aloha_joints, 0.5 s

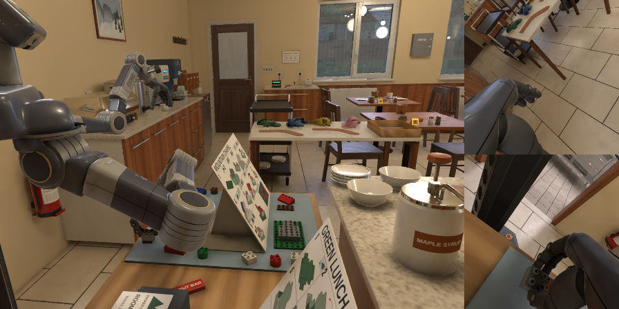R joints 49 70 -96 108 105 -83 -79, 292 -98 71, 0 0 -100, -74 67 0, 26, tips 15 26 124, 24 67 125, 6 67 125, -10 40 59, -21 39 54. L joints 28 87 2 51 3 -101 -7, 620 471 357, 0 0 -100, -94 -34 0, 96, tips 15 12 123, 21 -106 124, 4 -106 125, -13 -107 122, -28 -104 102. Torso joints 547. Base. Camera 15 -914 548, 56 77 -29, 80 -60 -3
[0.489, 1.514, 0.037, 0.890, 0.059, -1.764, -0.126, 1.00, 0.015, 0.012, 0.123, 0.021, -0.106, 0.124, 0.004, -0.106, 0.125, -0.013, -0.107, 0.122, -0.028, -0.104, 0.102, 0.851, 1.214, -1.669, 1.894, 1.830, -1.452, -1.378, 0.27, 0.015, 0.026, 0.124, 0.024, 0.067, 0.125, 0.006, 0.067, 0.125, -0.010, 0.040, 0.059, -0.021, 0.039, 0.054, 0.547, 0.000, 0.000, 0.000]

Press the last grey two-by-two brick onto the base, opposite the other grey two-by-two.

[0.489, 1.513, 0.037, 0.889, 0.059, -1.763, -0.126, 1.00, 0.015, 0.012, 0.123, 0.021, -0.106, 0.124, 0.004, -0.106, 0.125, -0.013, -0.107, 0.122, -0.028, -0.104, 0.102, 1.126, 1.285, -1.532, 2.076, 1.892, -1.419, -1.112, 0.12, 0.018, 0.057, 0.113, 0.022, 0.051, 0.120, 0.006, 0.051, 0.118, -0.010, 0.042, 0.057, -0.021, 0.041, 0.052, 0.548, 0.000, 0.000, 0.000]
